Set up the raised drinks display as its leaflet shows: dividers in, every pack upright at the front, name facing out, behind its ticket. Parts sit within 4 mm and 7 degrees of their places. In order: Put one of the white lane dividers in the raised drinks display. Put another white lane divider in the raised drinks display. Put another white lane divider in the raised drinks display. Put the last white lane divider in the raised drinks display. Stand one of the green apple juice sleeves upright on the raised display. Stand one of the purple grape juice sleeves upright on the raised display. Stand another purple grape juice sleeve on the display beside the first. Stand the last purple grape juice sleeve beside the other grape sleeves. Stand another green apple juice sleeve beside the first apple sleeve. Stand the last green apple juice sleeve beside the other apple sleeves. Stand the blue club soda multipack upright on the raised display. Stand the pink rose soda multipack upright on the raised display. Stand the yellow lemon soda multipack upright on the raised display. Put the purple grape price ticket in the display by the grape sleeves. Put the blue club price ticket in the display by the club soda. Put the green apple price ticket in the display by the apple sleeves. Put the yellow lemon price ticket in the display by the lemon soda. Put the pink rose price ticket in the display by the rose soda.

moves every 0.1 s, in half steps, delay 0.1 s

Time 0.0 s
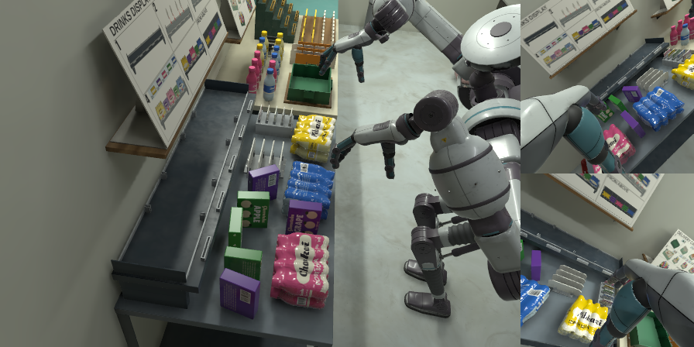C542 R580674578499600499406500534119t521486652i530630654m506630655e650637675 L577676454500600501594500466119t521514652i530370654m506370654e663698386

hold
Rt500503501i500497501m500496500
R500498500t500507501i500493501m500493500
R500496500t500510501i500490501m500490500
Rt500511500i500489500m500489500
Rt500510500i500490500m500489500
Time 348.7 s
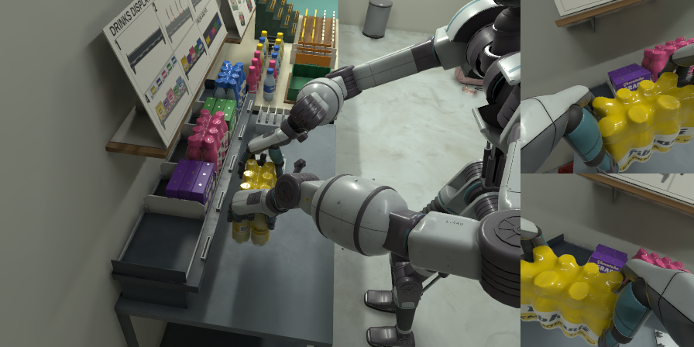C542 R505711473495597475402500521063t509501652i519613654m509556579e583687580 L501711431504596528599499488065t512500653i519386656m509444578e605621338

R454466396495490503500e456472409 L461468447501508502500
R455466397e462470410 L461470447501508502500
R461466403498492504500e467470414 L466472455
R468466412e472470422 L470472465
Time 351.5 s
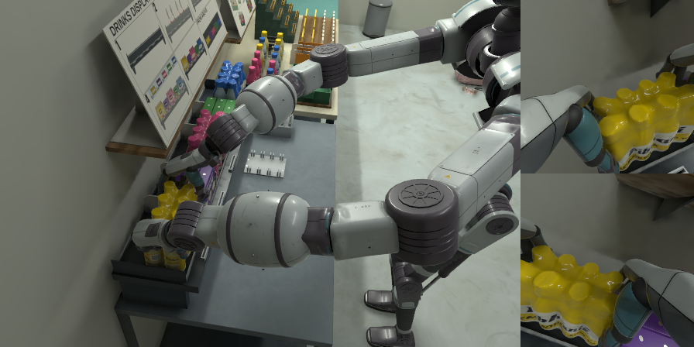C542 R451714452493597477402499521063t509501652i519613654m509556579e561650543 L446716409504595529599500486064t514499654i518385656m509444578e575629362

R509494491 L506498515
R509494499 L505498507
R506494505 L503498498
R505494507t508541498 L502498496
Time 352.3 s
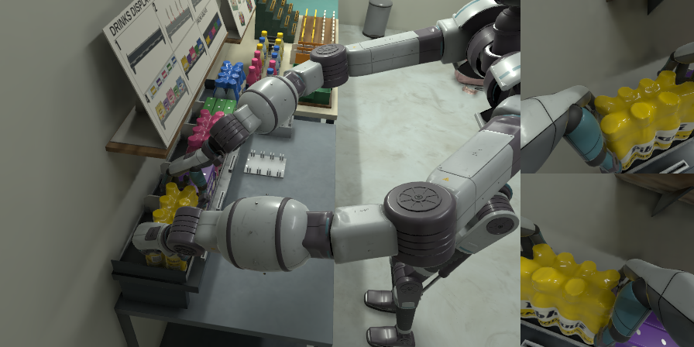C542 R453715454494597475402498520064t516501653i521614654m509556579e561652547 L446716408505595529598500482065t518499654i520384656m509444578e575631362

Rt501516501i501483501 Lt500486501i501514502
Rt501500500i501500500 Lt500501500i500501500
Rt501499500i501500500 Li500499500
Rt501499500i501500500 Lt500501500
Rt501499500i500500501 Lt500501500
Rt501498500i500501500 Lt500502500i500501500
Rt502494500i500505500m500499502 Lt501507499i501497499m500501502
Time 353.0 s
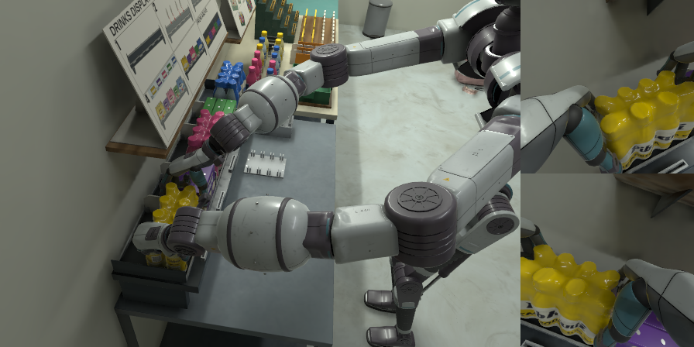C542 R453714454493597475402498520068t516498653i522617655m509556579e561651547 L447716408505595529598500482069t518502654i520381655m509444578e575631362

Rt503491500i500506500m500499507 Lt502510498i501492498m500501507
Rt503490499i500511499 Lt502509498i502489497m500499508
Rt503493499i500509498m500500507 Lt502506499i501493498m500500507
Rm500500507 Lt502504499m500500507
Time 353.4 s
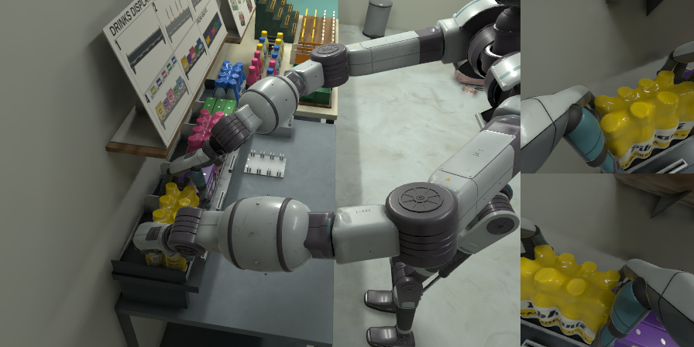C542 R453714454493597475402498519083t520488652i522628653m509555586e561651547 L447716408505595530598500482083t520512652i522372653m509444586e575631362

Rm500500506 Lt501502500i500498499m500501506
Rt501500500m500499505 L500498500i500496499m500501505
Rt501500500
Rm500500501 Li500495498m500500501
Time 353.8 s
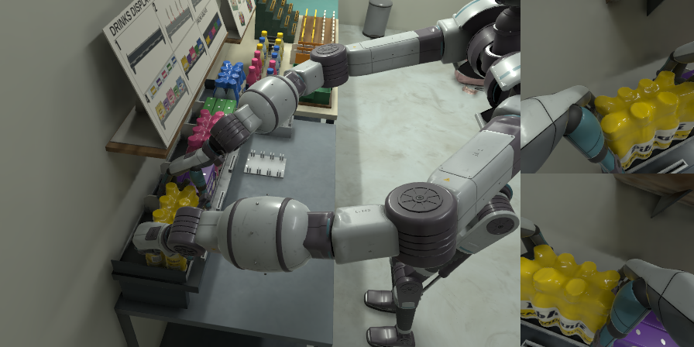C542 R453714454493597475402498519085t521487652i522630652m509554592e561651547 L447716408505595530598500482085t521514652i522370653m509446592e575631362

Li500499500
Li500501500
hold
hold
hold
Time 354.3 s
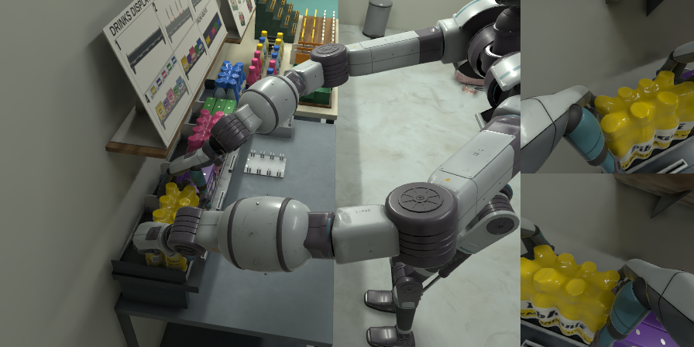C542 R453714454493597475402498519085t521487652i522630652m509555593e561651547 L447716408505595530598501482085t521514652i522371652m509446593e575631362

hold
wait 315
R502480506t500507501i500490502e496484512 L498482494e500486497
R504460517t500510501i500487502e492474527 L499462484e506478491
R513444532t500512501i500485502 L502444467e515476482
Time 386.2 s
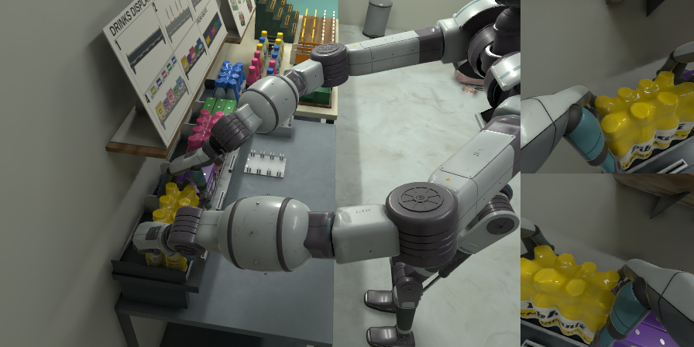C542 R453711455493597476402497520079t522490653i522625654m508555593e561648550 L446713407505595530598501482085t521514652i522371652m509446593e576628361

R530450540t500511500i500488500 L516448457e523480474
R558460528t500511500i500489500 L545458456e552478452
R587472505t500511500i500489500 L577472463e572476435
R607488489t500511500i500489500 L599488470e586480431
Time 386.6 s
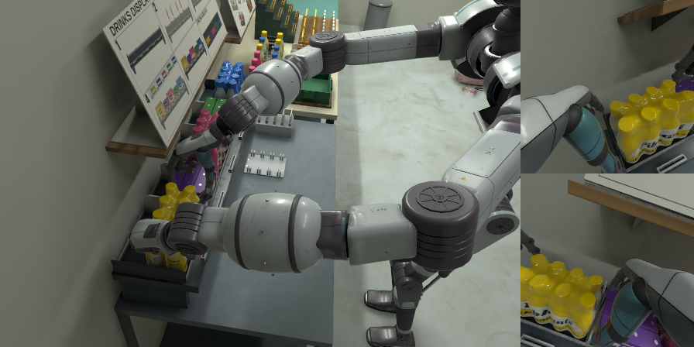C542 R462701461492597475402497520057t522504653i522608654m508555593e561645565 L452703399504596529598501482085t521514652i522370652m509446593e586623352

R609492482t500512500i500489500 L605492476e594486432
R608490481t500511500i500489500 L604490478e591490439
R607494489t500511500i501489500 L606492480e595494444
R598498512502500499500t500510500i501489500 L603490477499502498500e592496450
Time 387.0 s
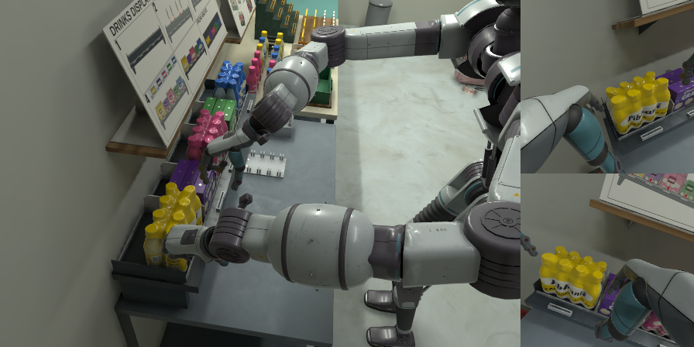C542 R485699458492597475402497520036t522518653i522595655m509555593e563647573 L475701394504596529598501482085t521514652i522370652m509446593e606621338

R588502539503502500500t500509500i501489500 L599484470494504499500
R565512569506504501500t500509500i501489500 L593478455490506500500
R542516592507504503500t500509500i501490500e527500581 L585472443487506502500
R532520602507504503500t500510500i500496500e533496589 L581470434486506500500
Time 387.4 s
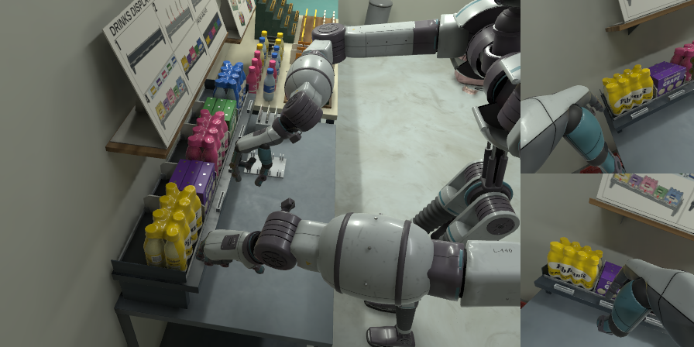C542 R501700468489597478403494522019t521529653i523581655m509555593e567649588 L495697386504597524598501480085t521514652i522370652m509446593e627621329

R530520606507504503500t500506500e538500590 L578470433487508499500
R530522606507504503500t500502499i500496499e543502590 L581470434488508501500
R530520606505502504500t500499500i500499500e547502589 L581470434488506501500
R530518603504502502500t500502500i500498500e552500588 L580468432488506501500
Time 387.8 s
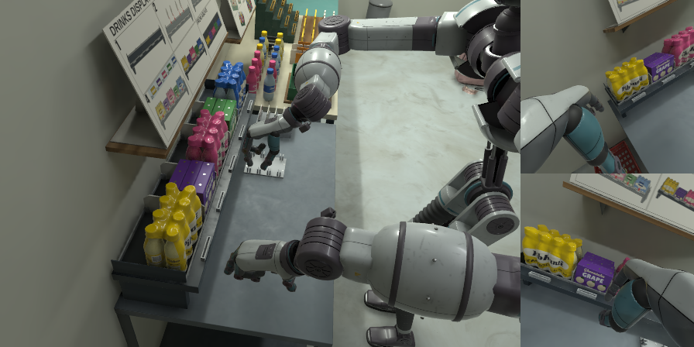C542 R507704491485597482404489524010t522536653i524577654m509555593e576649608 L512691372502599514597502475085t521514652i522370652m509446593e647624325

R532520605504504502500t500503501e557498585 L579472435487506502500
R529518604505504504500t500504500e560496583 L569474442487506502500
R529518604t500504499i501496499e563496580 L559478452488506501500
R529520604504502502500t500502500i500500501e568496580 L544484462490504500500
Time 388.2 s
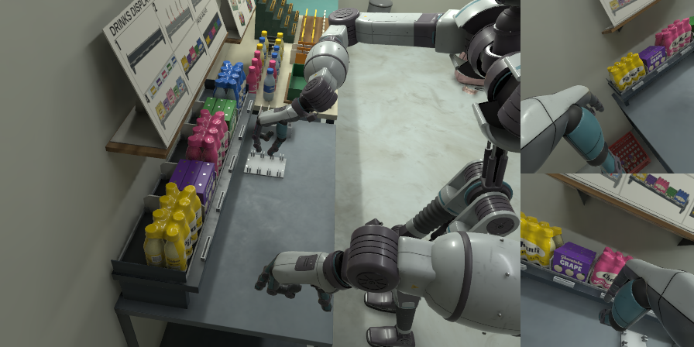C542 R514708514481597485404486526007t522538653i524576655m509555593e589648626 L528685359500600505596502471085t521514652i522370652m509446593e665627324

R529520604504504502500t500503499i500498499e571494575 L531488474492504499500
R529518604504504502500t500506499i500496499m500500497e576490571 L516492484494502499500
R529520604504502502500t500499500i500501500m500500501e580490569
R529520604505502504500m500500501e583490567
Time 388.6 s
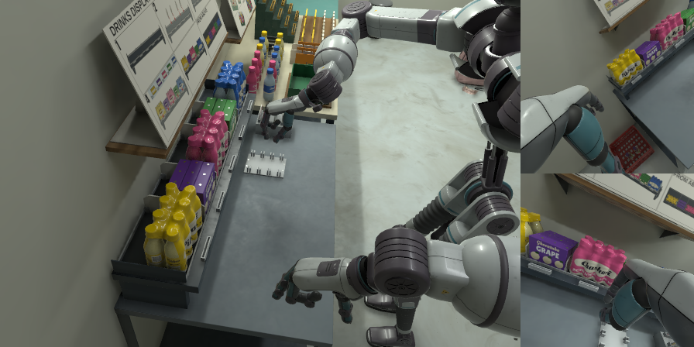C542 R520712536479597488405483528000t522543652i524572654m509555591e606647642 L534683354499600500595501469085t521514652i522370652m509446593e670627325

R530520606505504504500e586488560
R529518604504504502500e589484558
R530518603504502502500e590484552
R530520603504502502500e590486549
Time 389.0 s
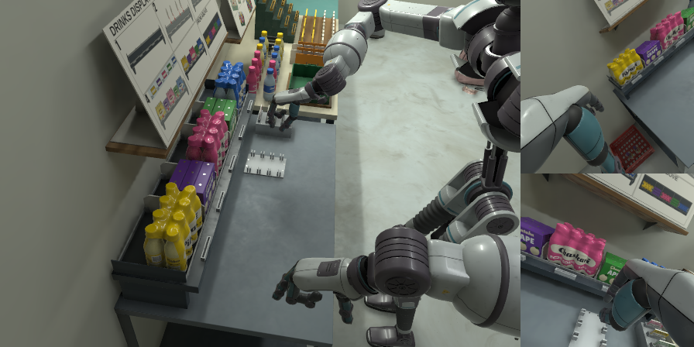C542 R526716559476597492406480529005t522540653i524576655m509555593e625644654 L534683354500600500595500469085t521514652i522370652m509446593e669627324

R529518604503504505500e591482544
R529518604503504505500e591480539
R530518603505502504500e589480533
R532520605504502502500e591482529
